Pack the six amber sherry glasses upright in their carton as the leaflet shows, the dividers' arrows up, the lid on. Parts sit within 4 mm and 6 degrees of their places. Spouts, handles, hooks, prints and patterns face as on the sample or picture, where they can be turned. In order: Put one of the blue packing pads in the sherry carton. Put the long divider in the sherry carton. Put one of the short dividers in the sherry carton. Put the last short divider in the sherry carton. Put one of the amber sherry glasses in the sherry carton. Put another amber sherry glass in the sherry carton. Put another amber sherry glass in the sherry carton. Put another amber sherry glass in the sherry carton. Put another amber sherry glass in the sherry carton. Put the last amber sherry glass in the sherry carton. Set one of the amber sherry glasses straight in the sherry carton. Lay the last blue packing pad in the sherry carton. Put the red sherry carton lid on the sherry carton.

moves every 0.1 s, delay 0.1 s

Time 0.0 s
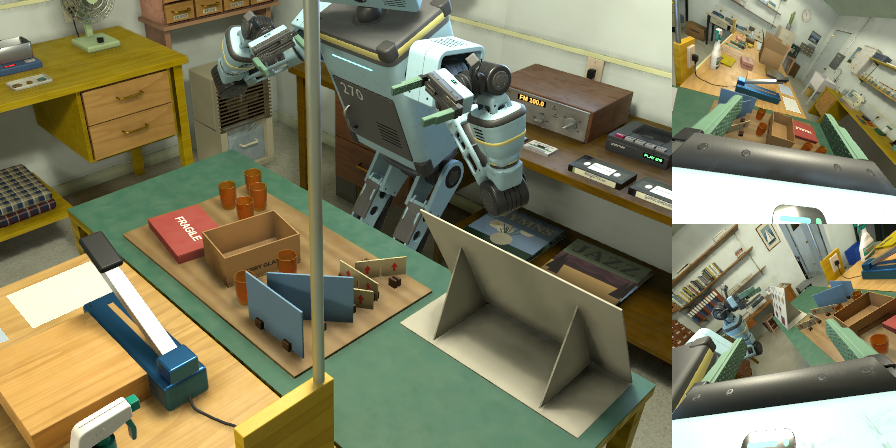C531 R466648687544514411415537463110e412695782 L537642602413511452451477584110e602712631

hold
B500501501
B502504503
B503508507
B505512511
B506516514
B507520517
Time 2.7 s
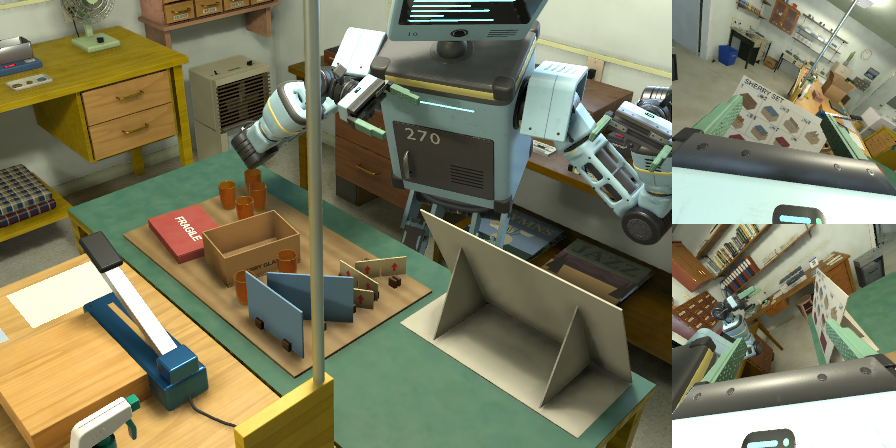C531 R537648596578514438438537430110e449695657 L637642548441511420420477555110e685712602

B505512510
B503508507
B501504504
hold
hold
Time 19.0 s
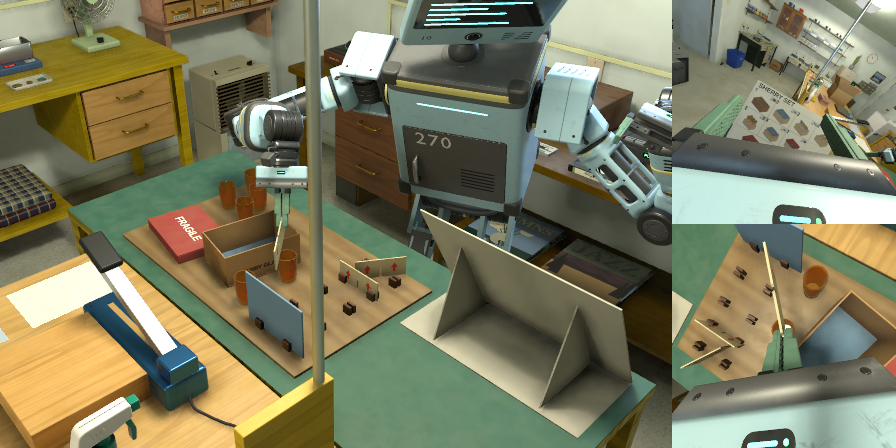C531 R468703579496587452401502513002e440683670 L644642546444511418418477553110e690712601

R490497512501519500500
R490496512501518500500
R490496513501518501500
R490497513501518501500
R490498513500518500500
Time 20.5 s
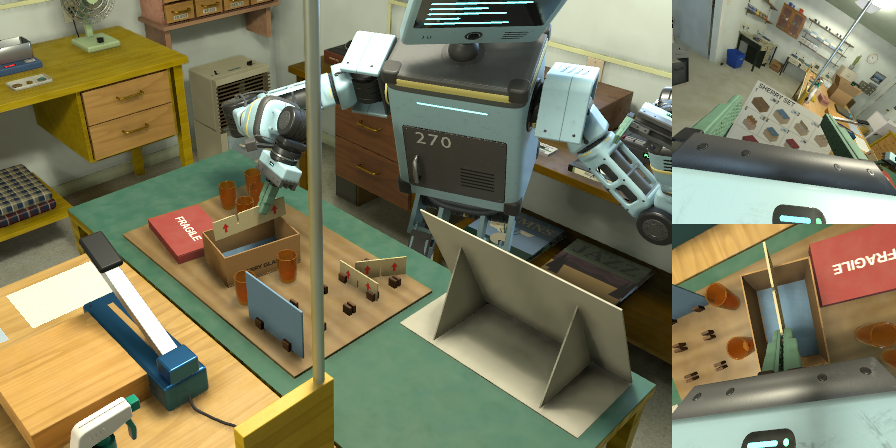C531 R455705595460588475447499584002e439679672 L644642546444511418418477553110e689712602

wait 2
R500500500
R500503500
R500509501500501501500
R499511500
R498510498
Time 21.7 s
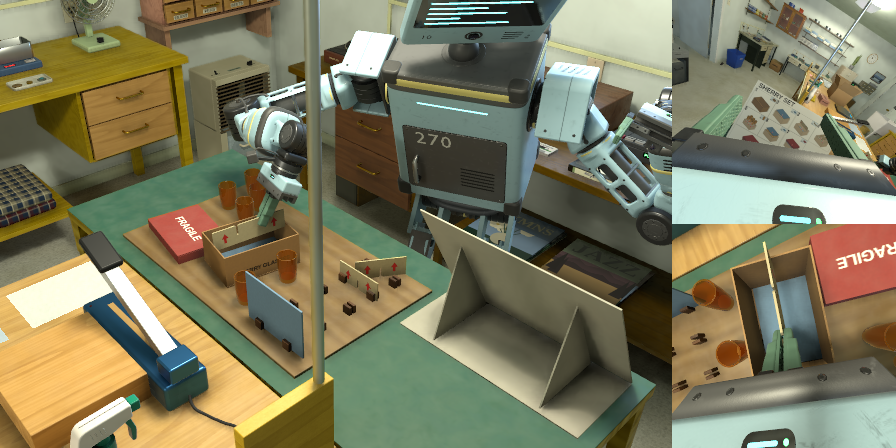C531 R455714595457587474447499585002e439682674 L644642546444511418418477553110e689712602

R501521500499500501500
R501518500
R500515500
R500513500
R500509500
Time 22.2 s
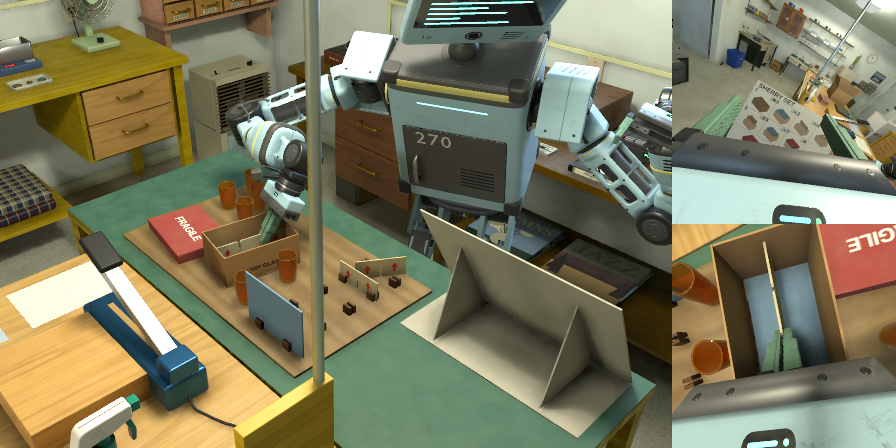C531 R455726595455585472447499585002e441687676 L644642546444511418418477553110e689712602

R501505500
R500502500
hold
hold
R500500500500500500510
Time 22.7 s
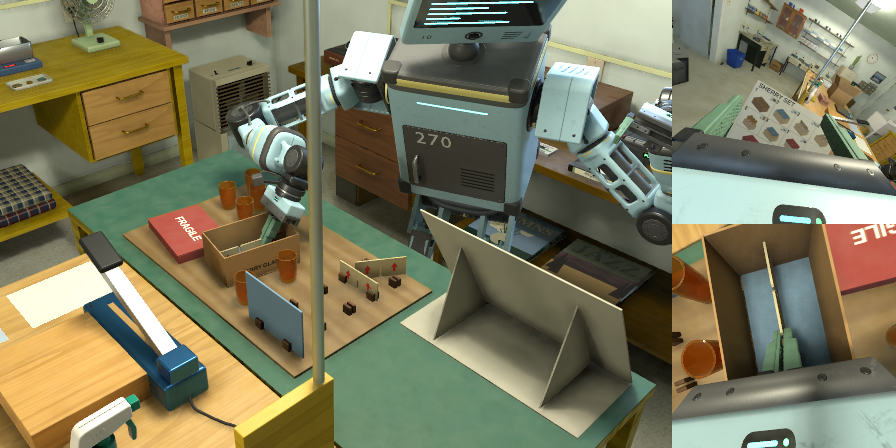C531 R455728595455585472447500585002e441687677 L644642546444511418418477553110e689712602

hold
hold
hold
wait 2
R500487500
R500474500
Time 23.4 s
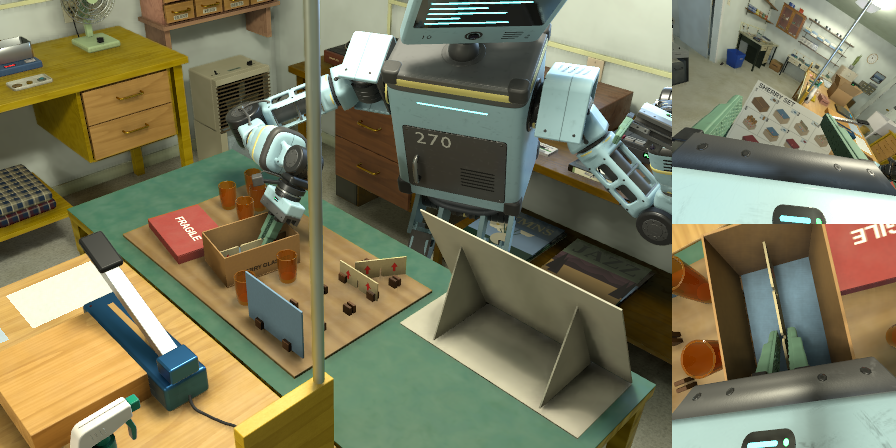C531 R455725595455585472447500585012e441686676 L644642546444511418418477553110e689712602

R501466500e496486494
R502464499500498500500
R506473496500491500500
R511485494500485500514
R514494492500482500500
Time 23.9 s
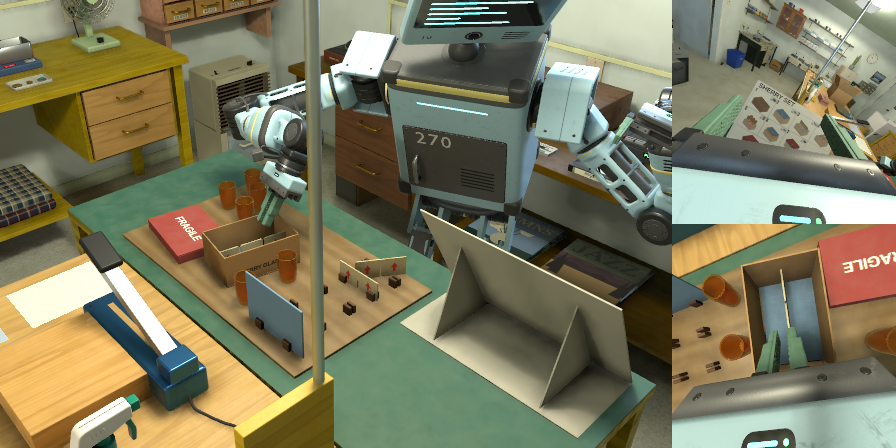C531 R458710594459585467437500578016e439681675 L644642546444511418418477553110e690712602

R514498492500482500500
R514500492499482499500
R515500493499481499500
R515499493499481500500
R515499493499482500500
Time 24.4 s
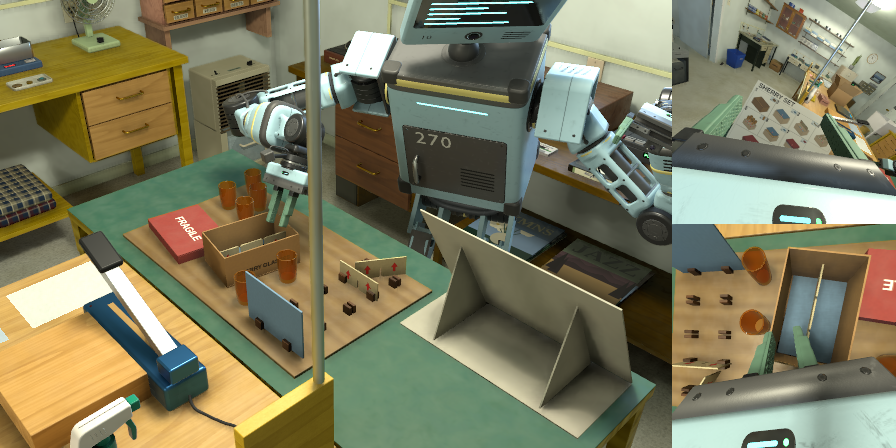C531 R466710590473585454414501551026e438680677 L644642546444511418418477553110e690712602

R515499493499482499500
R515500493500481499500
R514500493500482500500
R514499493499482500500
R515499493499481499500
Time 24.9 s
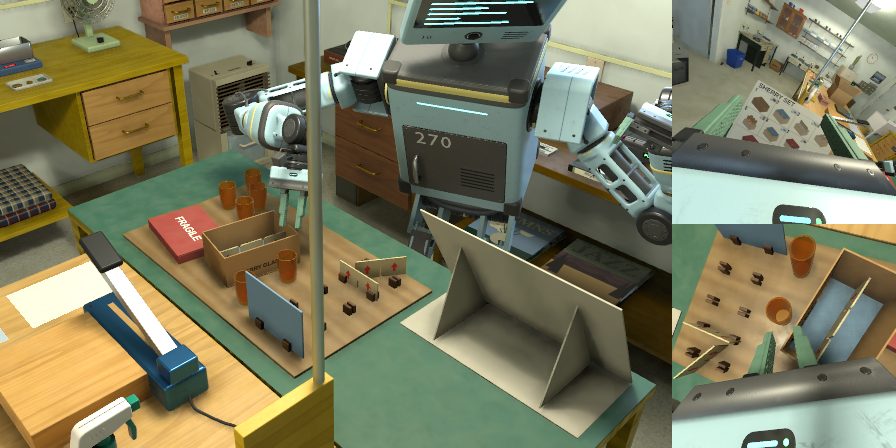C531 R473710586489585448402501522026e438679678 L644642546444511418418477553110e690712602

R515500494499482499500
R516500494499482500500e499497498
R516499495499482500500
R515499495500482499500
R515499495500481499500
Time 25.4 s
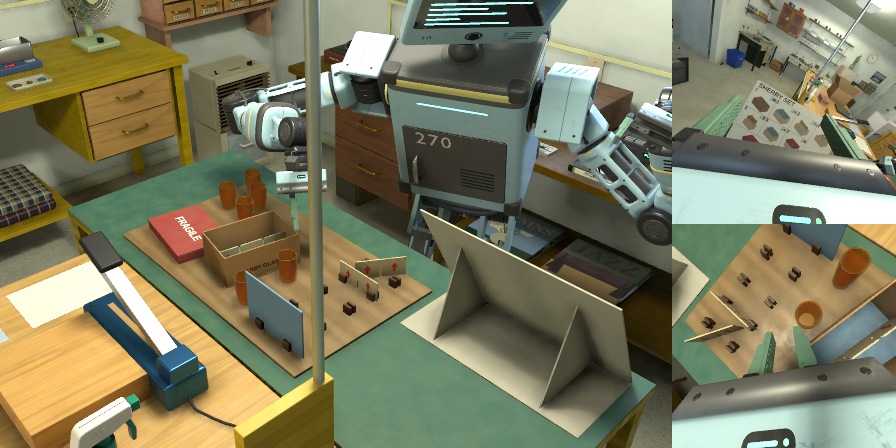C531 R482709583509584446401502487026e438679678 L644642546444511418418477553110e690712602

R515499494499481500500
R515499495499482500500
R515500495499482499500
R514500495499482499500
R514499496500482500500
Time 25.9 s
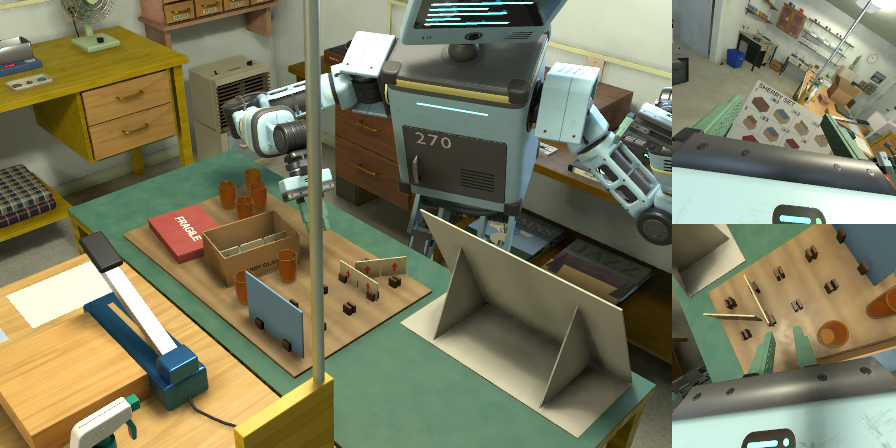C531 R491709580530583453413503450026e439680672 L644642546444511418418477553110e690712602

R515499496500481500500
R515500496499481500500
R514500496499482500500
R514499496500482500500
R514499496500482499500
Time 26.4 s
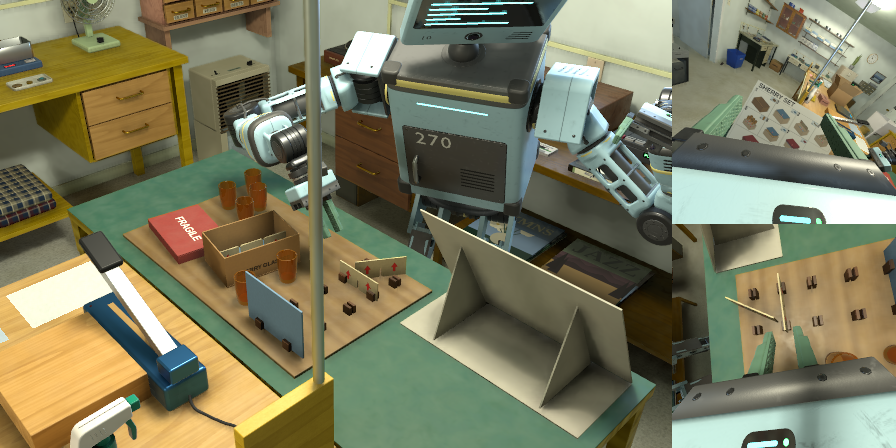C531 R498709578543582464433502425026e441682666 L644642546444511418418477553110e690712602

R514500496499482499500
R514501497499481500500
R514502498499481500500
R513503498499482500500
R512504498500482500500
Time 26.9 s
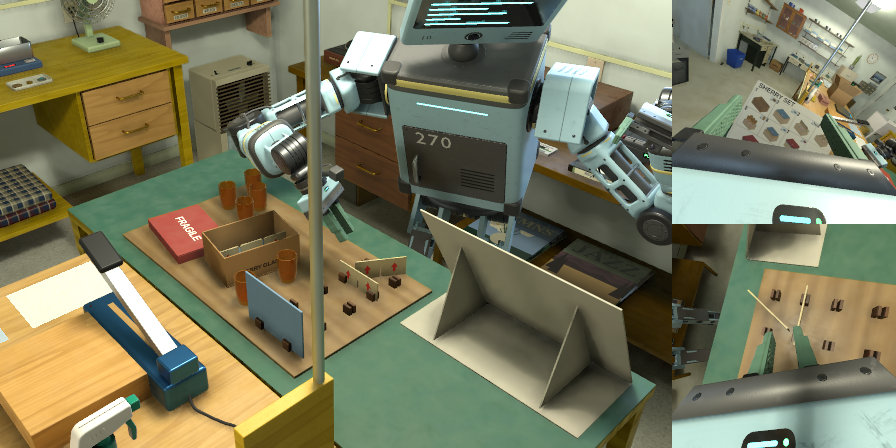C531 R507709576555582482467502406026e446685654 L644642546444511418418477553110e690712602

R512506499500482500500
R512507499499482500500
R511508499499482500500
R511507499500482499500
R511507500500482499500
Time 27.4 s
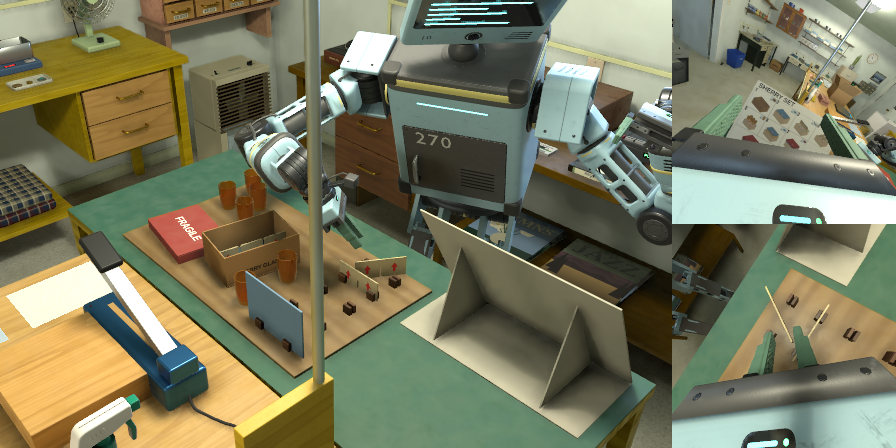C531 R512712576558581500498501400026e450686646 L644642546444511418418477553110e690712602

R509506500499485500500
R507505500499489500500
R503502499500494500500
hold
R500500500
